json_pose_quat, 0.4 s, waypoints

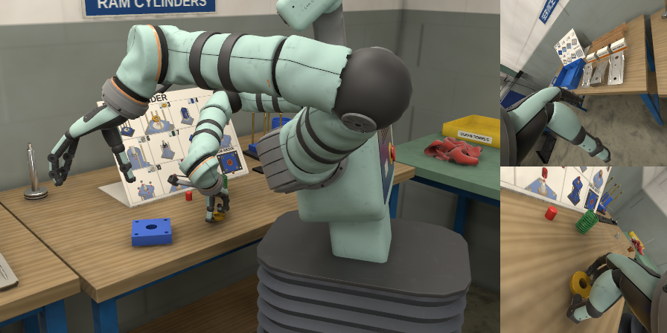R 358 -100 1, 0 0 -100, -18 -98 0, 23, tips 13 14 90, 13 64 91, 5 37 60. L 329 438 308, 0 0 -100, -94 -35 0, 81, tips 13 10 103, 18 -89 104, 3 -90 105. Base. Camera -110 1047 576, 30 -90 -33, -95 -32 1
{"right": {"position": [0.358, -0.100, 0.001], "rotation": [0.000, 0.996, -0.089, 0.002], "gripper": 0.023, "thumb": [0.013, 0.014, 0.090], "index": [0.013, 0.064, 0.091], "middle": [0.005, 0.037, 0.060]}, "left": {"position": [0.329, 0.438, 0.308], "rotation": [0.000, -0.821, 0.571, 0.000], "gripper": 0.081, "thumb": [0.013, 0.010, 0.103], "index": [0.018, -0.089, 0.104], "middle": [0.003, -0.090, 0.105]}, "base": [0.000, 0.000, 0.000]}

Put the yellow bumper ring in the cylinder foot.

{"right": {"position": [0.358, -0.099, 0.019], "rotation": [0.003, 0.996, -0.090, 0.002], "gripper": 0.008, "thumb": [0.013, 0.017, 0.090], "index": [0.014, 0.060, 0.090], "middle": [0.005, 0.037, 0.056]}, "left": {"position": [0.328, 0.438, 0.308], "rotation": [0.000, -0.818, 0.575, 0.000]}, "base": [0.000, 0.000, 0.001]}
